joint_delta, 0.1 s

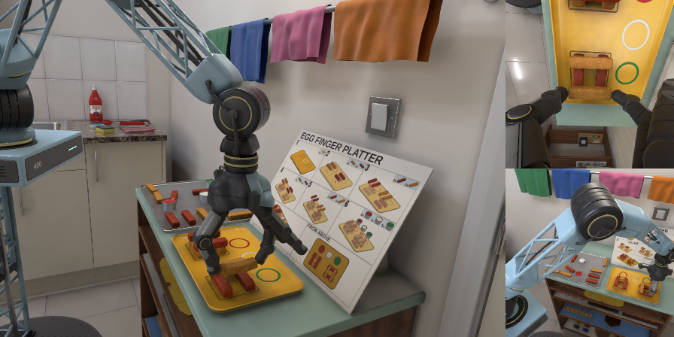R joints 44 44 19 92 -17 47 -41, 692 -365 934, 1 1 -100, 92 40 2, 73, tips 0 -49 176, 30 118 163, 0 48 178, -30 122 159. Torso joints 518. Camera 673 -961 1277, 6 96 -27, 100 -5 5

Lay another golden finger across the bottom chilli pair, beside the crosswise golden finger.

R498500497502495494505497t500501500i500504496m500498500r500500500
